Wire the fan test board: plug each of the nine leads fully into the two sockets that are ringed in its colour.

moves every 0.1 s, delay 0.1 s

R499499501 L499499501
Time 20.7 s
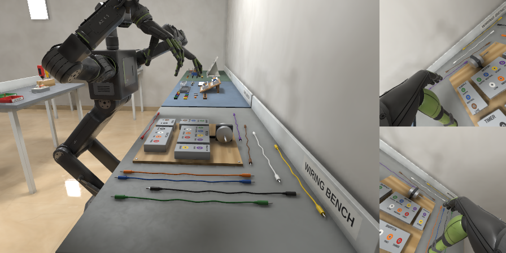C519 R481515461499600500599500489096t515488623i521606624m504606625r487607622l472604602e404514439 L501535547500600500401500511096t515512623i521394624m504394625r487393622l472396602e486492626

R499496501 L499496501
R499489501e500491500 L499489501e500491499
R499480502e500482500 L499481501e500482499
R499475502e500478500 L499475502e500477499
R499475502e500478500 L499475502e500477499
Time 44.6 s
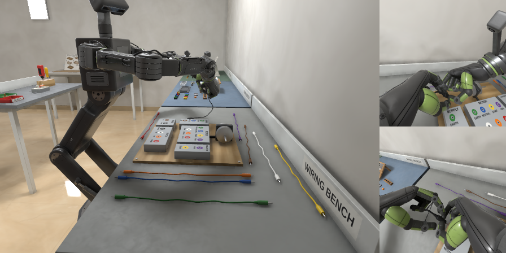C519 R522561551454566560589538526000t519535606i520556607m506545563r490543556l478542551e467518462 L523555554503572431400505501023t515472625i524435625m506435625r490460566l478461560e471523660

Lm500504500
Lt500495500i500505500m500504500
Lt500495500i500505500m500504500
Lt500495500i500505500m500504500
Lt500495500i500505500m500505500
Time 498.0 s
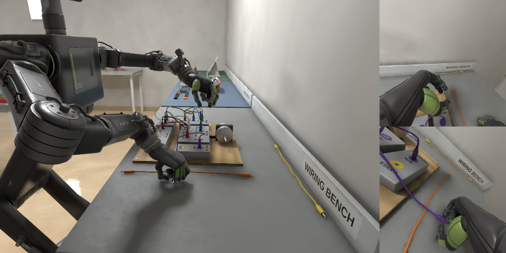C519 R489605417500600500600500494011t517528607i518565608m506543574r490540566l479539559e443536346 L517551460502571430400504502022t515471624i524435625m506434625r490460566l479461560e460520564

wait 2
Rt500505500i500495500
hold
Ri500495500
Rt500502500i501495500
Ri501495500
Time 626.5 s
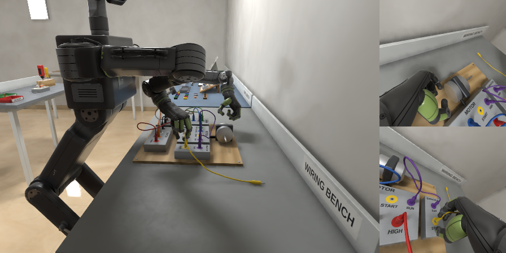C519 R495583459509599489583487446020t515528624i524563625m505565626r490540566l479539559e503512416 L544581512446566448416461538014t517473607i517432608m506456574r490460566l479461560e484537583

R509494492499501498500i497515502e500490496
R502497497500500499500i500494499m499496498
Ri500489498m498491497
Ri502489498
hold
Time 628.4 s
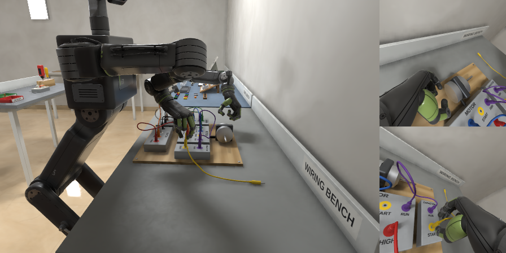C519 R498581457510599489582485445021t515528624i524565625m507565626r490540566l479539559e502509414 L545581511446566448416461538014t517473607i517432608m506456574r490460566l479461560e484537584

Ri500495500m500494500
Rt500504500i500495500m500494500
Rt500504500i500495500m500494500
Rt500504500i500495500m500494499
Rt500504500i500495500m500494499
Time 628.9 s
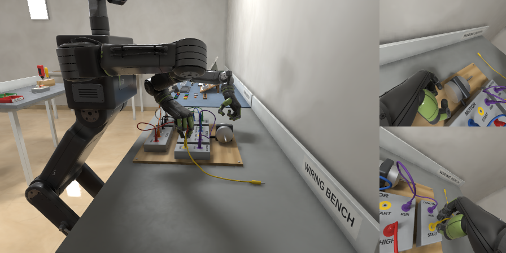C519 R498581457510599489582485445005t515536624i524557625m507555626r490540566l479539559e502509414 L545581511446566448416461538014t517473607i517432608m506456574r490460566l479461560e484537584

Rt500504500i500495500m500494500
Rt500505500i499494500m500495500
Rt499500500i499494500m499500500
Rt500503499i499497499m499497499
Rt500508498i499497499m499494498r500500499l500500499
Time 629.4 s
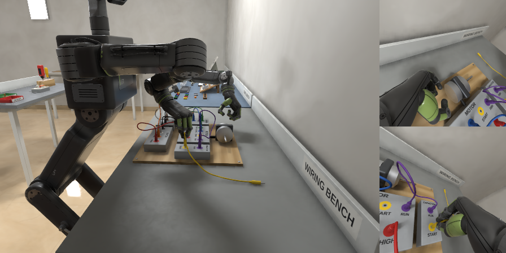C519 R498581457510599489582485445000t515538625i524550626m507551626r490540566l479539559e502508414 L545581511446566448416461538014t517473607i517432608m506456574r490460566l479461560e484537584

Rt500509498m500494498r500500497l500500497
Rt500507498i500501500
R499501499r500500497
R499503499r500501498l500501498
R498505499r500501498
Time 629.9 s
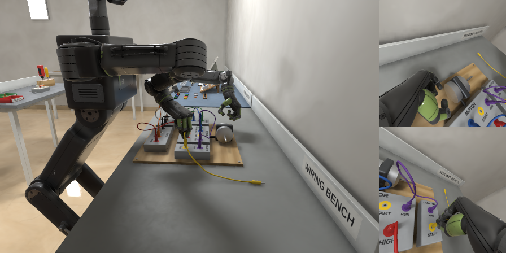C519 R498581457510599489582485445000t515541624i522546624m506548625r490540562l479539557e502509414 L545581511446566448416461538014t517473607i517432608m506456574r490460566l479461560e484537584

R498506499
R499506498t502506498i501501500m500497499r500501499
R499504498r500501499l501500499
Rr500501498
hold
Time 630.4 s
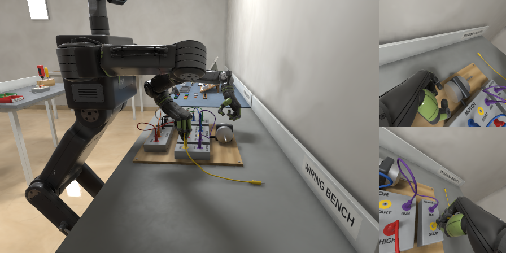C519 R497582457511599489582485445000t514540624i523545624m507546625r490542560l479540555e502510415 L544581511446566448416461538014t517473607i517432608m506456574r490460566l479461560e484537584

Rl500500499
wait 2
R498504499
R497504500
R496504500
R496504500t501508498
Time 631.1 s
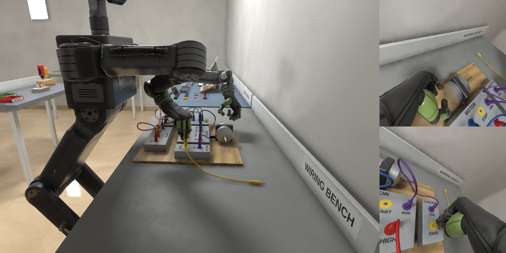C519 R497583457511599489582485445000t514539625i523546624m507547625r490542559l479540554e502510415 L545581511446566448416461538014t517473607i517432608m506456574r490460566l479461560e484537584

R496504500
hold
Rt501509498
Ri499500500
hold
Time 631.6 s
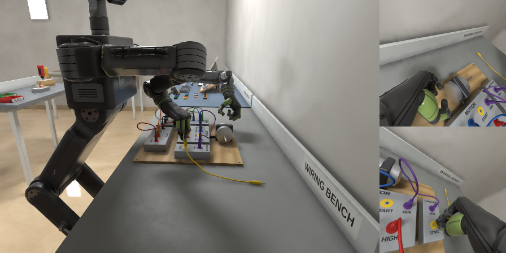C519 R497583458511599489582484445000t515540625i523546624m507547625r490542559l479540554e503511416 L545581511446566448416461538014t517473607i517432608m506456574r490460566l479461560e484537584

Ri500499500
hold
hold
Rm499496498
hold
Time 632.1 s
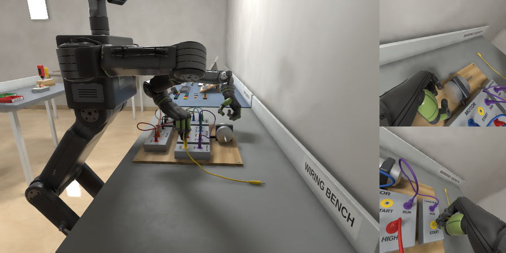C519 R497583458511599489582484445000t515541625i524547625m507548626r490542559l479540554e503510416 L545581511446566448416461538014t517473607i517432608m506456574r490460566l479461560e484537584

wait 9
R497504499
hold
R497504498
R496504498
hold
hold
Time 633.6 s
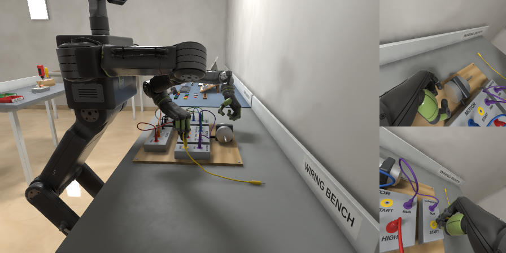C519 R496583458511599489582484445000t515541625i524547625m507548626r490542559l479540554e503511416 L545581511446566448416461538014t517473607i517432608m506456574r490460566l479461560e484537584

hold
hold
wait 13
R497505498499500502500
hold
hold
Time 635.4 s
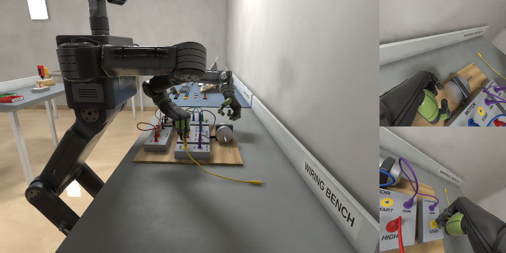C519 R496583458511599488582484445000t515541625i524547625m507548626r490542559l479540554e503511416 L545581511446566448416461538014t517473607i517432608m506456574r490460566l479461560e484537584

hold
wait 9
Rt501506498i499500500m500498499
Rt500499499i501508502m500506500r500500502l500500502
Rt500490499i501514501m500514500
Rt500488500i502517501m500516500r500497504l500499505
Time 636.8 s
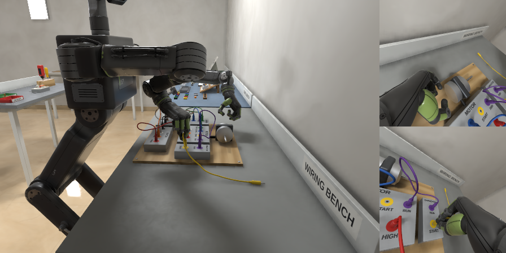C519 R496583458511599488582484445000t515541625i523548625m507549626r490542559l478540554e503511416 L545581511446566448416461538014t517473607i517432608m506456574r490460566l479461560e484537584

Ri501516499m499515499r500498504
Ri500516499m499511499r500499505l501499503
Ri500515500m500505500r500500502
Ri499514501m500499500r500500502
Ri499502501
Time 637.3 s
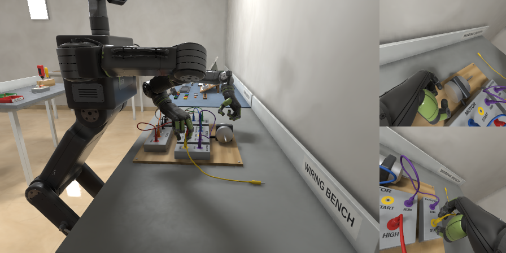C519 R495584458510599488582485445024t515529625i524568624m506569625r490540566l479539559e503511416 L545581511446566448416461538014t517473607i517432608m506456574r490460566l479461560e484537584

R499498500i500495501m500497500
R499497500
R500497500i500495501
hold
R500498500i500499500
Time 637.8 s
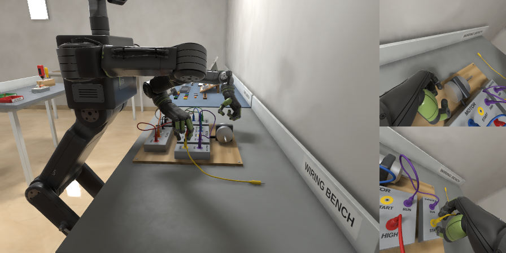C519 R496583458510599488582485445022t515529625i524566625m506565625r490540566l479539559e503511416 L545581511446566448416461538014t517473607i517432608m506456574r490460566l479461560e484537584

R500497499
R501495499501500499500
R502495498
R503496498
R502497498
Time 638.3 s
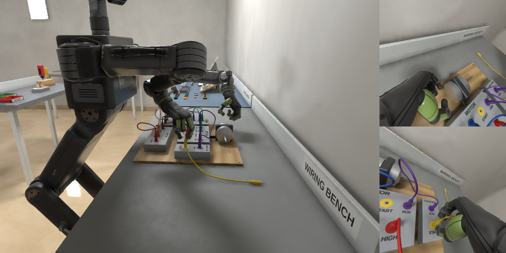C519 R497582458510599488582485445022t515529625i524565625m506565625r490540566l479539559e502510415 L545581511446566448416461538014t517473607i517432608m506456574r490460566l479461560e484537584

hold
hold
hold
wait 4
R499494500e500491502 L499492499
R498487500e499483504 L499483499
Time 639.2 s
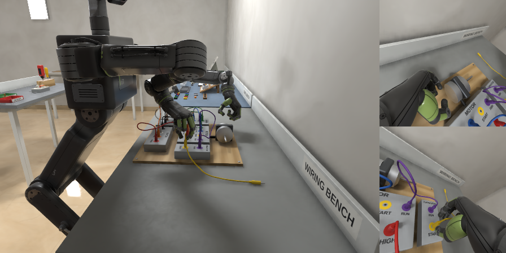C519 R497581457510599488582485445022t515529625i524565625m506565625r490540566l479539559e502509414 L545581511446566448416461538014t517473607i517432608m506456574r490460566l479461560e484537584

R498478499e497470504 L499471499
R499471499e494459504 L498463499
R499466500e492456501 L499457500
R498465500e489457500 L498460500
R499466499e486459498 L499469499
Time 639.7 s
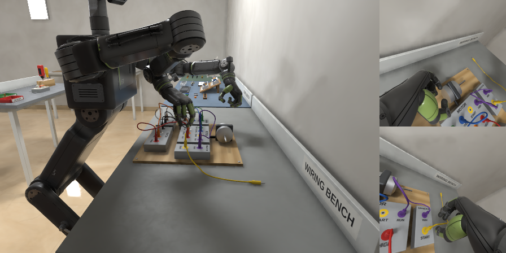C519 R497567458510599488582485445022t515529625i524565625m506565625r490540566l479539559e500492416 L545564512446566448416461538014t517473607i517432608m506456574r490460566l479461560e485531585

R499469499e484462499 L499479498
R499478499e488474497 L499489498500500500500
R499486499
R499493499
hold
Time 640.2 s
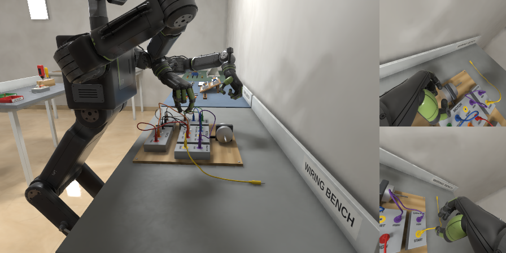C519 R497555457510599488582485445022t515529625i524565625m506565625r490540566l479539559e494476415 L545556511446566448416461538014t517473607i517432608m506456574r490460566l479461560e486527586

hold
hold
B499500500
B492496500
B479490500
B466484500
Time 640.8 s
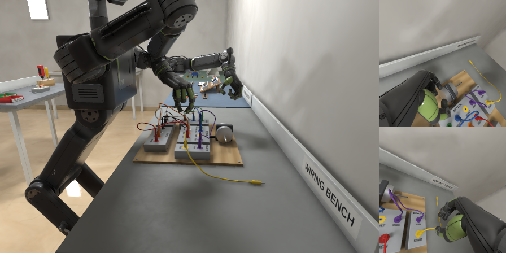C519 R497555457510599488582485445022t515529625i524565625m506565625r490540566l479539559e493475414 L544557511446566448416461538014t517473607i517432608m506456574r490460566l479461560e485527585

B456479500
B450476500
B450476500
B457479500
B467485500
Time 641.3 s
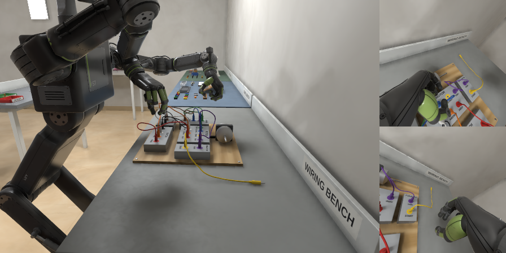C519 R471555447511599488582485445022t515529625i524565625m506565625r490540566l479539559e468475404 L518556501447567448416462538014t517473607i517432608m506456574r490460566l479461560e461527576

B481491500
R504501502500500500500
hold
hold
hold
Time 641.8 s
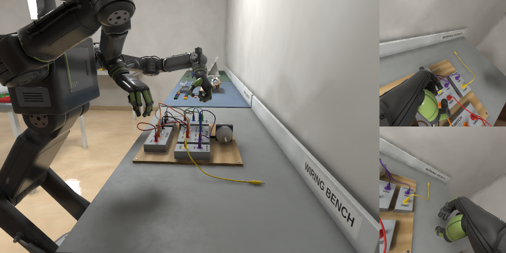C519 R463555443511599488582485445022t515529625i524565625m506565625r490540566l479539559e459476401 L510556497446566448416461538014t517473607i517432608m506456574r490460566l479461560e452528571

hold
hold
hold
R500499499
hold
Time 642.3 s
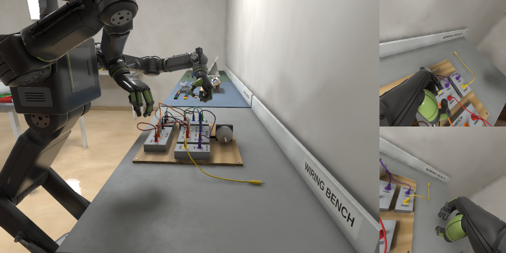C519 R462555443511599488582484445022t515529625i524565625m506565625r490540566l479539559e459475401 L510556497447567448416462538014t517473607i517432608m506456574r490460566l479461560e451527572

hold
R504499501500497500500t500499499i500501500m500501500 L501498501500501497500t500499499i500501499
R511500504500494501500 L503498502500502494500t501496498i501504498m500500499r500500499l500500499
R522500508499489502500t500499500 L507499505500504491500t500498499i500502499m499500500
R531499511499486502500 L511500507500506487500t501495499i501505499m500500498r500500498l500499498
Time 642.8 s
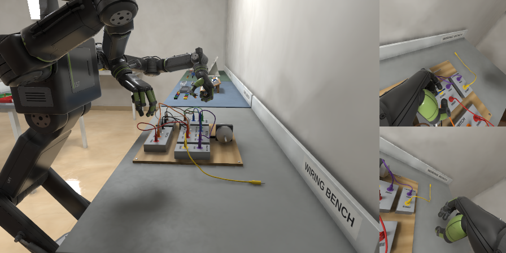C519 R465555445510599489585485449023t515528624i524566625m506566625r490540566l479539559e459476399 L511556498448569449415465539012t517472606i517434607m506456574r490460566l479461560e451528572

R536498513499483503500 L513500508501507485500t501493498i501507498m500500497r500500497l501500497
R538498514499482503500 L513500509501507484500t500501501i500500501m500500501r500500501l500500501
R539500514499482503500e500504489 L514499509500507483500i499496502
R537503513500482503500e501507492 L513499509500507483500i499495502l500500502
R533510512500482502500e504512494 L513500509500507484500
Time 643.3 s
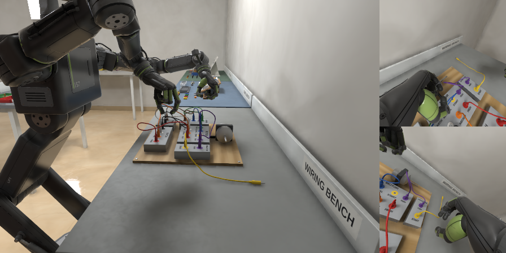C519 R485556452507599489597490477024t515527625i524566625m506566625r490540566l479539559e459478393 L519557503463581455414489550008t518469606i518436607m506457573r490460565l478461559e450529572

R528517510500484502500 L513500509500507484500
R518520507500488502500 L513501509500507484500
R509521503500493501500 L513500509500507483500
R503520501 L513500509501507483500
R500518500 L512500509501507483500
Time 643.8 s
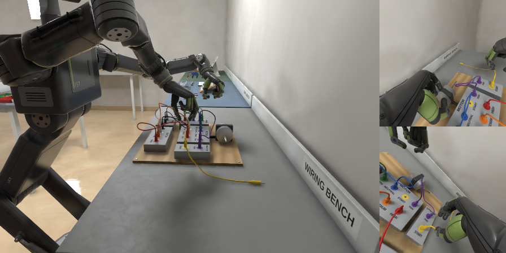C519 R498565457506599490600495502024t515527625i524566625m506566625r490540566l479539559e462485391 L528559509484589458422514561011t517471606i517434608m506457574r490460566l479461559e449532572

R499517499e505517500 L513500509500507484500
R499517499e506523499 L513501510500507484500
R499517499 L513501510500507483500
R499517499 L513501509500507483500
R498516499 L512502509501507484500
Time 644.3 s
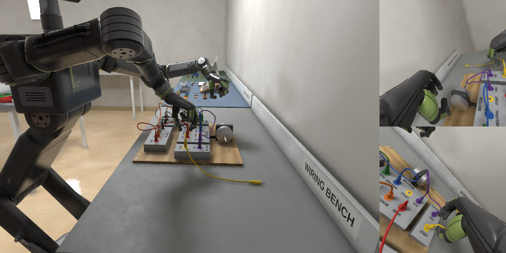C519 R498575458506599490600494502024t515527625i524566625m506566625r490540566l479539559e464495391 L537559515506591459439536571011t517471606i517434608m506457574r490460566l479461559e449536571

R498514499e503518500 L511501509501506486500
R499511499e502518496 L508500506500505489500
R500507498e501515497 L505500503500503493500
R499503499
L499498500501501499500
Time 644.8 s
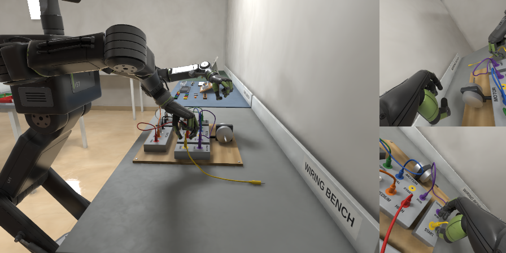C519 R498582457506599490600494502024t515527625i524566625m506566625r490540566l479539559e466503391 L543561519523588458456548576011t517471606i517434608m506457574r490460566l479461559e451539568

hold
L499499499500500500500
R499499499500499500500
R499500499
R498502499
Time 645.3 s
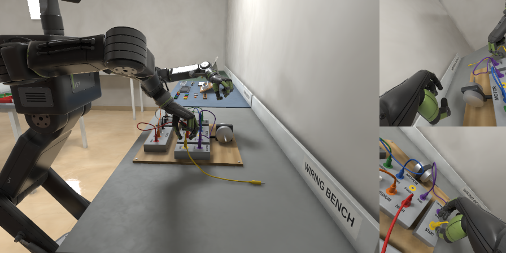C519 R498582458506599490600494503024t515527625i524566625m506566625r490540566l479539559e466503391 L543561519523588458457548577011t517471606i517434608m506457574r490460566l479461559e451539567

R496504499
R495504499
R496504499
R498502500500500499500
R499500500
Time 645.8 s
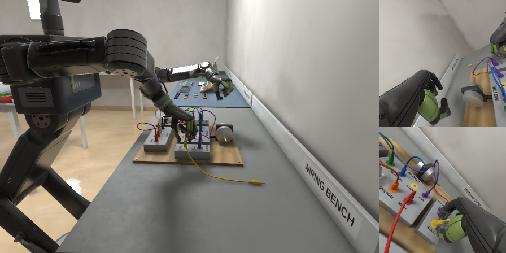C519 R497584458506599490600494503024t515527625i524566625m506566625r490540566l479539559e466505391 L543561519523588458457548577011t517471606i517434608m506457574r490460566l479461559e451539567

R499499499
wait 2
Rt500506500i500496500m500495500
hold
Rt500506500i500496500
Rt500505500i500496500m500495500
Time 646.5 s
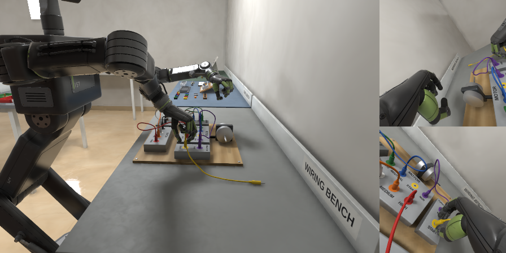C519 R497585458507599490600494503017t515531625i524564625m506563625r490540566l479539559e466505391 L543561519523588458457548577011t517471606i517434608m506457574r490460566l479461559e451539567

Rt500505500i500496500m500495500
Rt500505500i500496500m500501500
Rt500505500i500495500m500502500
Rt500500499i500495500
Ri500495500
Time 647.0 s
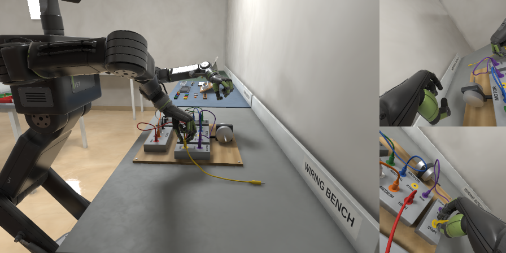C519 R497585458507599490600494503007t515538625i524558625m506562626r490540566l479539559e466505391 L543561519523588458457548577011t517471606i517434608m506457574r490460566l479461559e451539567

Ri500495500
Rt500504499i500499499m500498499
Rt501510497i499497498m500495498r500501498l500501499
Rr500500497l501500497
Rt501509498m500495498r500500497
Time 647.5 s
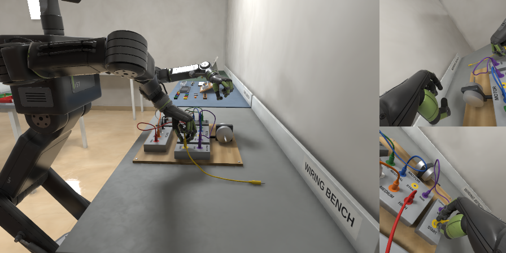C519 R497585458507599490600494503003t515539624i524553625m506561625r490540566l479539559e466505391 L543561519523588458457548577011t517471606i517434608m506457574r490460566l479461559e451539567

Rt501509497i499497499m500494497r500500497l501500497
Rt501511496m500493497r500500497
Ri499496499r500500497l500500498
R499499499t501511496m499492497r500500497l500500498
Rl500500498
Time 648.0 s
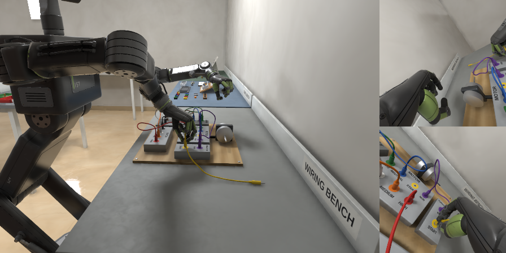C519 R497585458507599490600494503001t515541623i523552624m507561625r490540561l479539555e466505391 L543561519523588458457548577011t517471606i517434608m506457574r490460566l479461559e451539567

R499500499t501512496r500501497l500501498
R498501499m500491496l500501498
R498503499500500501500
R497505499t500513494i499497498m500489495r499501499l500501499
R496508498499500502500t500515494
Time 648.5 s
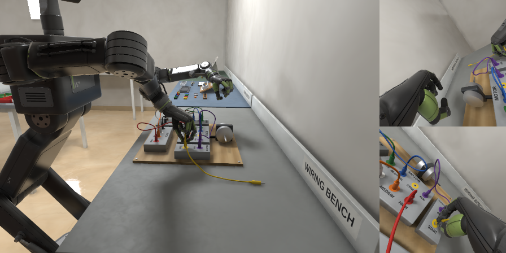C519 R496585458507599490600493503000t516542623i523550624m506562625r491540558l479540552e466505391 L543561519523588458457548577011t517471606i517434608m506457574r490460566l479461559e451539567

R496510498i499496498l500501499
R496511498t501514495r500501499
R497512498
Rt502515494m500490497r500502499
hold
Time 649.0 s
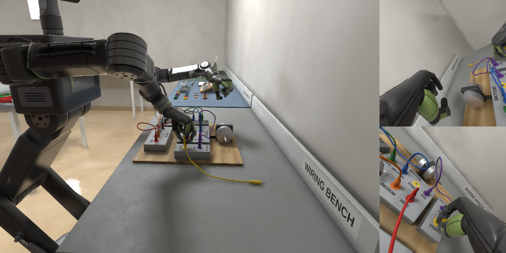C519 R496587458506599489600494503000t515542623i523550624m506561624r490542556l478542551e466507391 L543561519523588458457548577011t517471606i517434608m506457574r490460566l479461559e451539567

hold
R497508498
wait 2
Rt502513495i499497499m499491497r500500501l500500501
Rt501502499i500504501m500496499r500498503l501499503
Rt500490501i501512502m500502501r500499505l501498507
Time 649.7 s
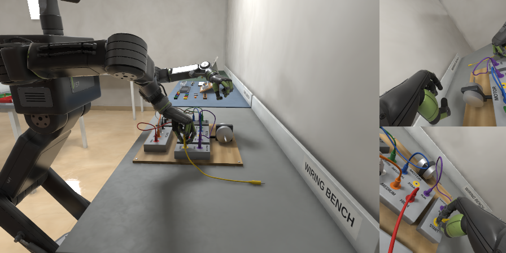C519 R496587458506599489600494503000t515542623i523550624m506562625r490543556l478542551e466507391 L543561519523588458457548577011t517471606i517434608m506457574r490460566l479461559e451539567

Rt500486502i502514502m501503501r500498505l500498504
Rt500485501i501515501m500503500r500499504
Rt500492501i500511501r500499504l500500502
Rt500498500i499504500r500500505
Ri500499500r500500505 L498498499
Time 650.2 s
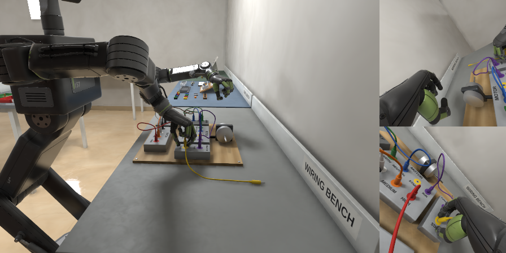C519 R496589457505599489600496503023t515528624i524567625m506566625r490540563l478539556e466508391 L543561519523588458457548577011t517471606i517434608m506457574r490460566l479461559e451539567

R499499500r500500506l500500502
R500498500m500499500
R500497499i500499500
R500496499r499500500
Rr500500499l501500500
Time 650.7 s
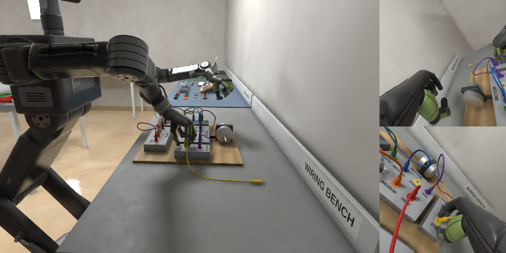C519 R496588457505599489600496503022t515528624i524566625m506566625r490540570l478539559e466507392 L543561519523588458457548577011t517471606i517434608m506457574r490460566l479461559e451539567

R500497500r500500498
R500495500r500500499
R501493499r500500499
R501490499r500500499
R501488499501500499500r500500498
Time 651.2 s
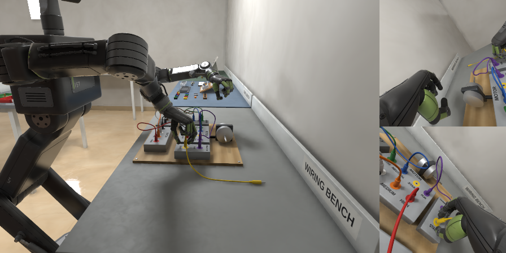C519 R496586457505599489600496503022t515528624i524565625m506565625r490540568l479539559e466506391 L543561519523588458457548577011t517471606i517434608m506457574r490460566l479461559e451539567

R501488499e499491499
R501490498500500499500
R500494499500500499500
hold
hold
